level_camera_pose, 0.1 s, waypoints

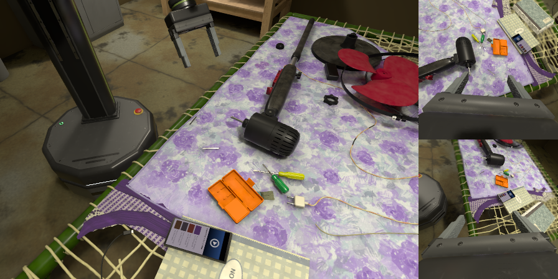R -412 336 194, 68 66 32, 66 -35 -66, 110. L -26 337 588, 33 80 -49, -81 -2 -59, 89. Camera 624, -2 75 66, 100 2 0
R397584298568566532566465434110 L494584397533580451419498441089

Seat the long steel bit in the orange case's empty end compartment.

R397584299568566532566465434110 L505588393548573452433496426082
